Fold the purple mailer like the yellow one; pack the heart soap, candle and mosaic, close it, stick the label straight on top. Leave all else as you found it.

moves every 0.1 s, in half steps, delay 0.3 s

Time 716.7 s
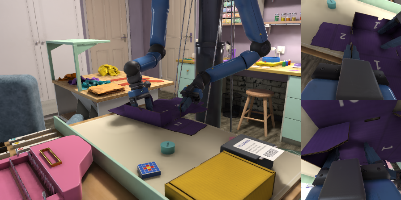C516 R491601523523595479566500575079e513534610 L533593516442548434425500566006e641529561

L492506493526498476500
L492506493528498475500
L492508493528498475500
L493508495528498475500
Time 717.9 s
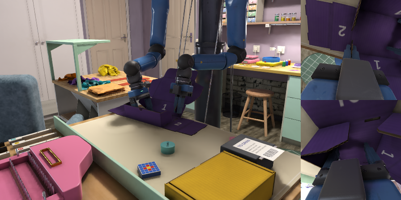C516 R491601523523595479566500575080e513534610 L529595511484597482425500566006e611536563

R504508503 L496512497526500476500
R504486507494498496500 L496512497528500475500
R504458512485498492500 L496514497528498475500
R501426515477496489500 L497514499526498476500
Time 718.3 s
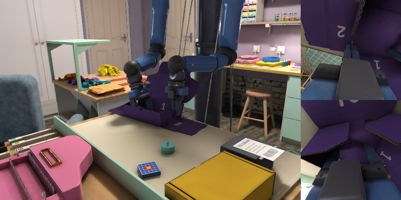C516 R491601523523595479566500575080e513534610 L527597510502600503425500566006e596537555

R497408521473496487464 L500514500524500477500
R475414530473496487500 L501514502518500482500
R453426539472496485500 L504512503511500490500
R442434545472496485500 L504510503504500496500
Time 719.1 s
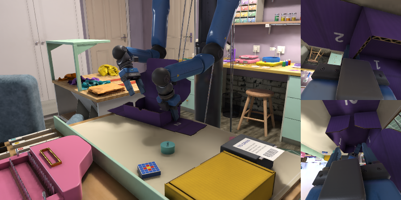C516 R482574532539579453564513576061e516536622 L526601508528590532424500566006e576530539

R507428563480496483500
R541438551494500483500
R573454537508502485500
R575468525512504487500
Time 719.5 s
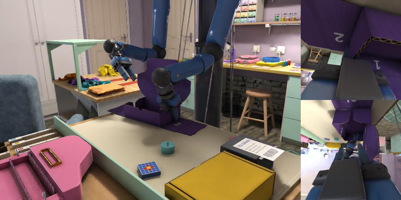C516 R475558545548564440564521574044e516537626 L526601508528590532424500566006e576530539

R560476517508506489500
R535488512
hold
hold
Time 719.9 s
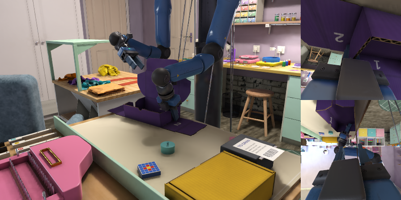C516 R487547554553559440567514573044e524537631 L526601508528590532424500566006e575530539

hold
R512504487504496498500
R523504475507492496500
R532504470505492497500
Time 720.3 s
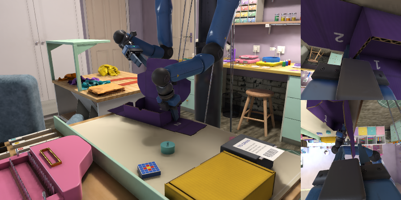C516 R492545555554559440569511572044e527537633 L526601508528590532424500566006e576530539

R538504468
R538502470
R532502475
R518502487
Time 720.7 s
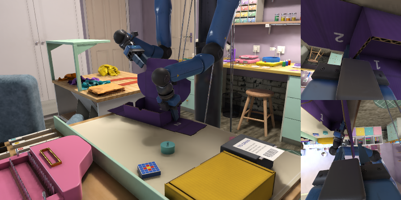C516 R496545551558560444565507575044e525537632 L526601508528590532424500566006e576530539

R505502497
hold
R501502502500500500460
R501502502500500500460
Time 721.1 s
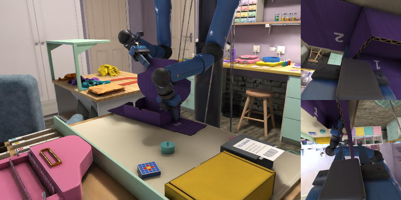C516 R502545545558560445565507575044e526537633 L526601508528590532424500566006e575530539

R501502502500500500460
hold
R502504499500500500463
hold
hold
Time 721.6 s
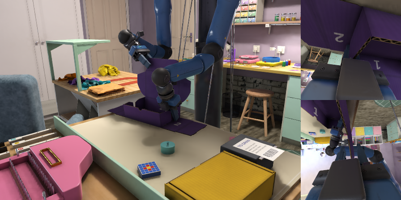C516 R502545545558560444565507575030e526537633 L526601508528590532424500566006e575530539

R501502502
R504504504
R518508522504500498500
R536516540506500495500
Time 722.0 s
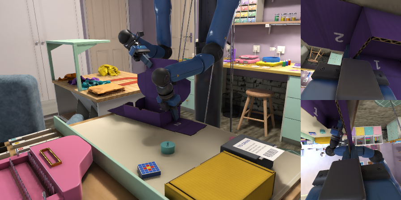C516 R502545545558560444565507575007e526537633 L526601508528590532424500566006e575530539

R547528553510498493500
R550542560513498489500
R549556558514500488500
R544568552514500488500
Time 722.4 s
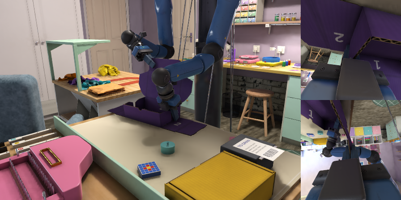C516 R506546549558560445566505575006e530536637 L526601508528590532424500566006e576530539

R535576543514500488500
R528582533513500489500 L504510504
R523586524512500492500
R518586518512500492500
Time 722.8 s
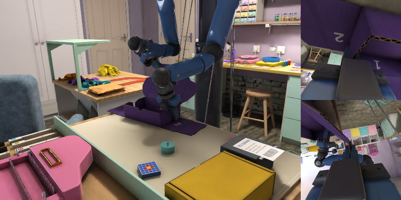C516 R517557563564560451565492575006e541534647 L526601508528591532424500565006e575530538

R512580510510502493500
R507568505508502494500
R503542501
R503516501504500498500
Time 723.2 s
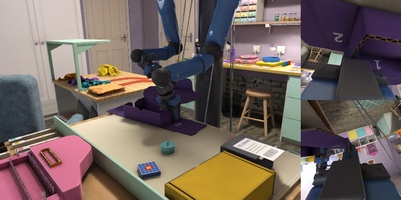C516 R522574568568559457564481575006e544532650 L526601508528590532425500566006e575530538

hold
R503504501
R503502501
R502486499499502503500
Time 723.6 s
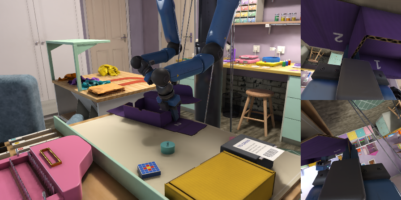C516 R522581568569558458563478574006e543533649 L526601508528590532425500566006e575530538

R501466497496502504500
R497450495493500508500
R493442490489500510500
R487442484489500510500
R486444480489502510500
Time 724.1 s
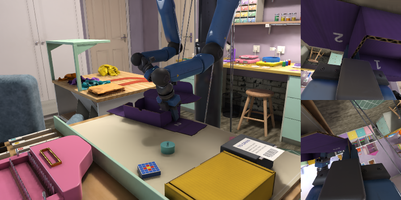C516 R522575568568559457564481574006e544532650 L526601508528590532425500566006e575530538

R485450479491502509500
R487462482493500508534
R492480488496500504500
hold
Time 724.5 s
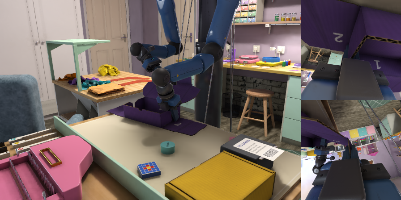C516 R519562565564560452565491576006e544532650 L526601508528590532425500566006e575530538

hold
hold
hold
R498502505501500502500
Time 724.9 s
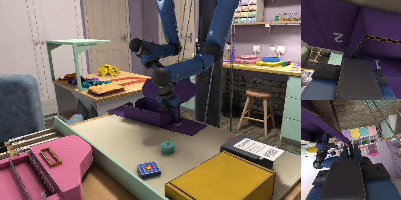C516 R518558563563560451565494576028e542533648 L526601508528590532425500566006e575530538

R479500517504500509500
R458498532506500517500
R445498539505502527500
R440502537501502533460
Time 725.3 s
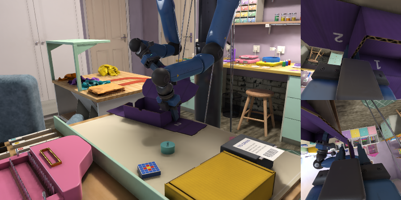C516 R517558563562561451565495576040e543533648 L526601508528590532425500566006e575530538

R439510526496494533500
R441516512491486531500
R443520506490480530500
R443520506490478530500
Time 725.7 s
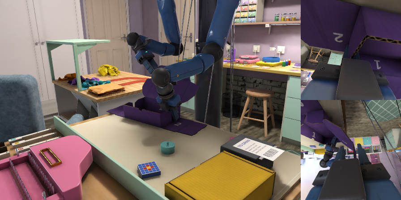C516 R505557571547574452565507575040e545533645 L526601508528590532425500566006e575530538

R442520505492476529500
R444520504491476527500
R443520506491476527500
R443520506491476527500
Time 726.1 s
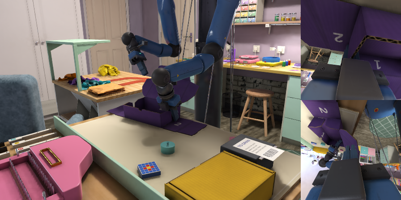C516 R491561572538580453549526583000e541534641 L526601508528590532425500566006e575530538

R445520503493476526500
R447522502494476528500
R453526499499474525500
R462528496504470521500
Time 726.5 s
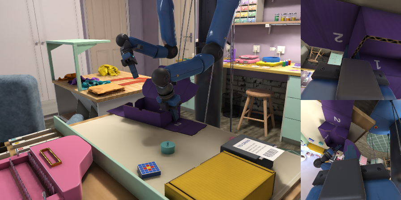C516 R479565573530583454526540588000e535536636 L526601508528590532425500566006e575530538

R468528494507470519500
R471530492512470519500
R473530491513470518500
R474528493513468516500
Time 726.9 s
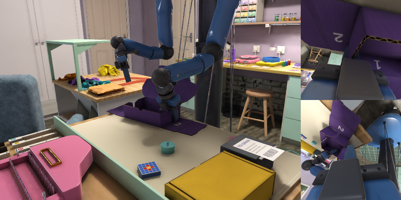C516 R470569572525587458503543590000e528537633 L526601508528590532425500566006e575530538

R474528493513468516500
R474528493513470516500
R474528493511470517500
R474528493511470517500
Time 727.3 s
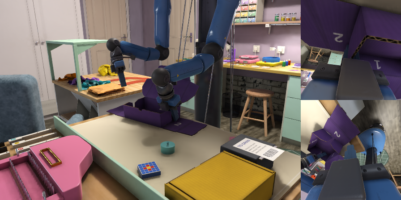C516 R462576570521594474472531591000e521537629 L526601508528590532425500566006e575530538

R476528492513470516500
R473528491513468516500
R473528491511468517500
R474530493511470517500
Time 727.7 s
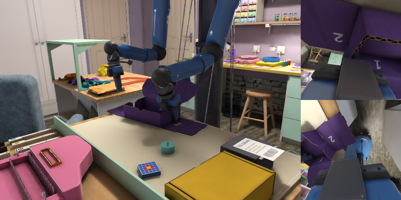C516 R457581568514598485451520585000e516537626 L526601508528590532425500566006e575530538

R479540495509476513500
R484550495507482510500
R492556497
R500554500
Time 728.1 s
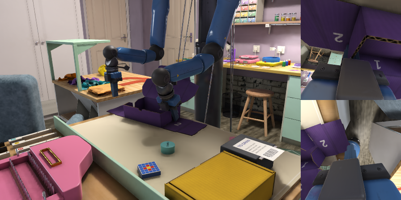C516 R450589566503600498429504570000e513536622 L526601508528590532425500566006e575530538

R504532503498500501500
R502510504
R501502502
hold
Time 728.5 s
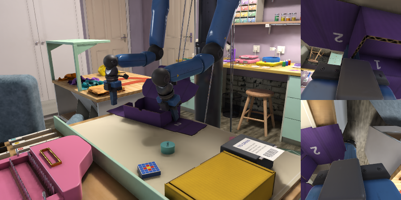C516 R449599565500600500425500566000e511536621 L526601508528590532425500566006e575530538

hold
R502508495500498500500
R502514490
R501514488500498500500
R504512489
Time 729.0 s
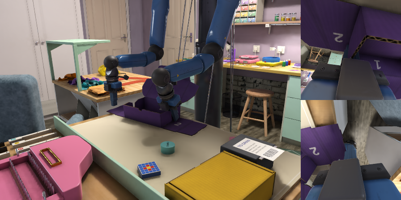C516 R449600565500600500424500566000e512536621 L526601508528590532425500566006e575530538

R507506492
R510504493
hold
R507498496500498500500
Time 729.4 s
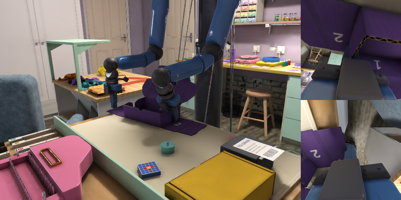C516 R449603563500600500423500564000e511535619 L526601508528590532425500566006e575530538

R509486496
R511474495
R513468491
R515468490
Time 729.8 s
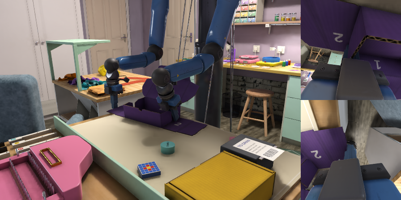C516 R449603562499600501423499564000e511535619 L526601508528590532425500566006e575530538

R519472488
R523474484
R525478483
R523486484
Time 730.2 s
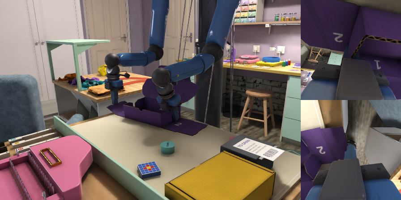C516 R451596560499600501423499564000e511536619 L526601508528590532424500566006e576530539

R508504498
R487524515
R476542523
R476548523
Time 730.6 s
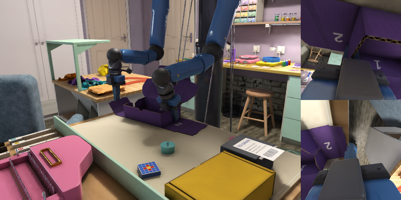C516 R454590557499600501423498564000e512536619 L526601508528590532424500566006e575530538

R484548517
R494544510
R499526503
R501510502
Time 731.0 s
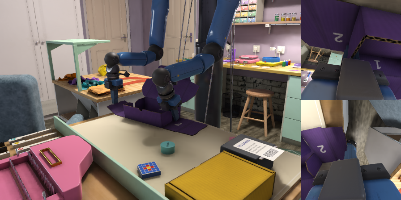C516 R450597561500600500423499564000e511536619 L526601508528590532424500565006e576530538

R501502502
hold
hold
hold
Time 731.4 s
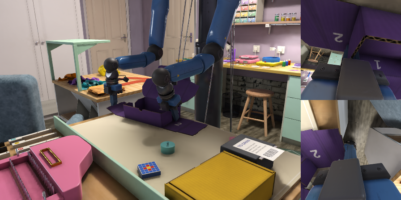C516 R449603562500600500423500564000e511535619 L526601508528590532424500565006e576530538

R504502496
R511498490499500498500
R513482489495498494500
R513468489489498487500
R520464486487500482500
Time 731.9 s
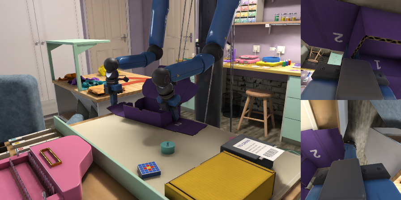C516 R449603562500600500423500564000e511535619 L526601508528590532424500565006e575530539

R524468481482500478500
R530478476478500473500
R536486473478500473500
R536492473480500474500
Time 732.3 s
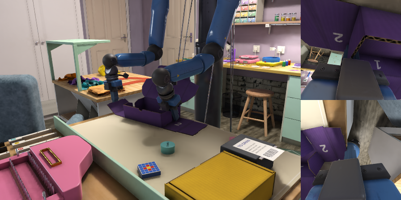C516 R452596559508599493423510563000e510535619 L526601508528590532424500565006e575530538

R537496475485500479500
R533488477489500487500
R531478478493500495500
R531472478
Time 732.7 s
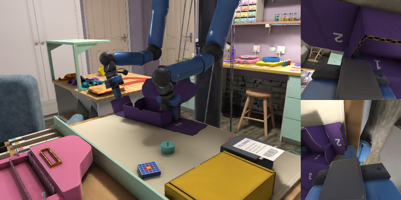C516 R459592553527594478428535559000e509535619 L526601508528590532424500565006e575530538

R533472477497502499500
R528480479495502498500
R522488482494502496531
R518494487494502496500
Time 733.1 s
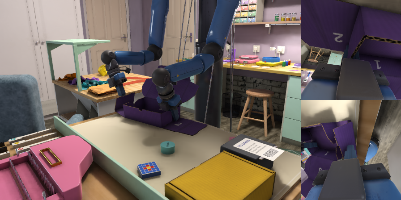C516 R466587548532591473430542557000e510535620 L526601508528590532424500565006e575530538

R515500490493500495500
R512506492491500491500
R512510492487502488540
R513512491487502487540
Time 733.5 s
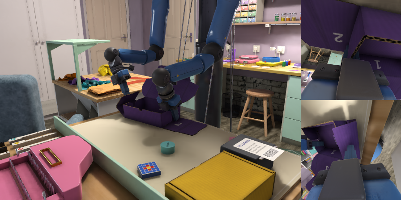C516 R470583544533589468432546557000e512536620 L526601508528590532424500565006e575530538

R517514489487500487521
R525508483489500487500
R531500478494502492487
R534496474498500501500
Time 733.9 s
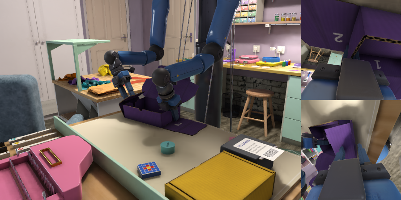C516 R473584542539584462435554554042e512536621 L526601508528590532424500565006e575530538

R533498477504500509507
R523506484513502518500
R515514490518502527500
R510518493520502530500
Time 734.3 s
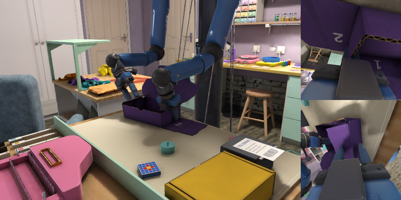C516 R479584537544578456440562550048e513536621 L526601508528590532424500565006e575530538

R507520496521502532500
R504524498521500532500
R504530498522500529496
R500534500522500529500
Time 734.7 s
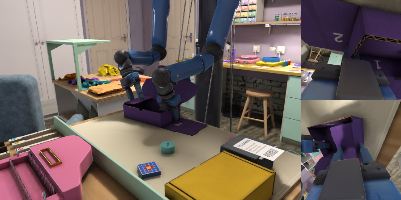C516 R482586534531588464432547556054e516536622 L526601508528590532424500565006e575530538

R497538504520500526484
R495538507515500521500
R498540505510500515500
R499540503505500511500
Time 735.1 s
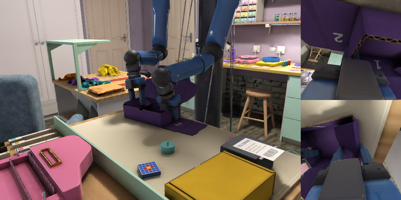C516 R483592534506598481424517562055e517536620 L526601508528590532424500565006e575530538

R499532503503500510481
R496522506505500511500
R499520507507500510490
R497518508506500508490
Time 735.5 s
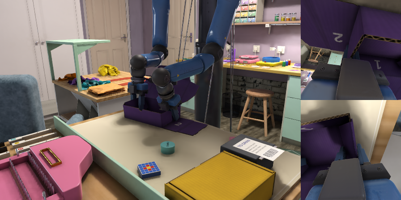C516 R481598535492599490423500563039e518536618 L526601508528590532425500566006e575530539

R497518508504500503490
R500516504503500501492
R502516504503500501493
R502516504504500503493
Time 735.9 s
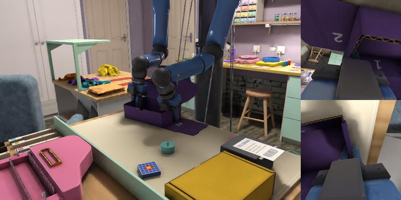C516 R479599537485599493423493563015e518536618 L527601508529590532425501566006e576530538

hold
hold
hold
hold
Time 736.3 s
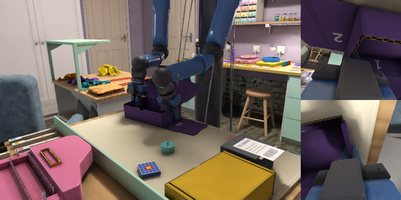C516 R479599537486599492423494563014e518536619 L527601508528590532425500566006e576530538

hold
R502516504503500501500 L499510507502500499520
R502518504498500496500
R502518504497500495500
R502518504497502495500 L498506505
L494488501496498504500
L490464494487498511500
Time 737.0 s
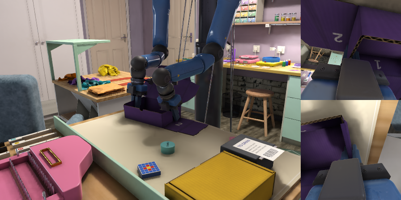C516 R479599536489599490423497563013e518536619 L527601508528590532425500566006e576530538

L487438484481498516500
L484426481477496521500
L476428483478496522500
L465438488485496523474
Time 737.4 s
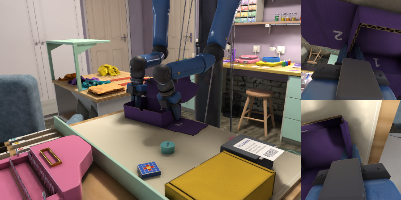C516 R479599536490599489423499563012e518536620 L526598508526592530424500565026e578531541

L442460500499496525500
L420482511510496529500
L411492515513496531500
L413496519514496533500
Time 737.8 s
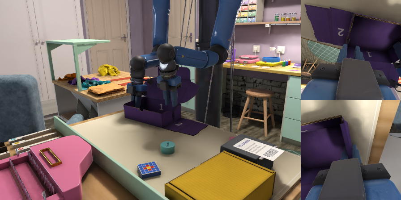C516 R479599536490599489423499564012e518536620 L520581504507599514422497563026e583533544

L418500528514496533500
L420504538513496531500
L423508543513496531500
L425512547514496533500
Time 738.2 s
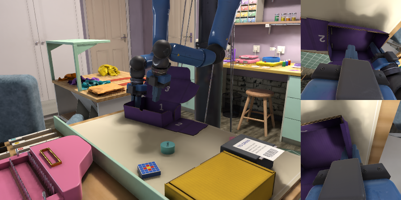C516 R479599536490599489423499564012e518536620 L502577507485596523424474559000e579532542

L427514550514496533500
L430514548513498531500
L440512541511498526500
L455508531508496521500
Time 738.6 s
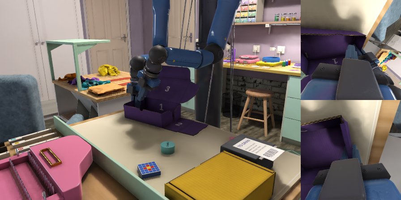C516 R479599536490599489423499564012e518536620 L485578516462587532432450553000e577531543

L476506519506498513500
hold
hold
hold
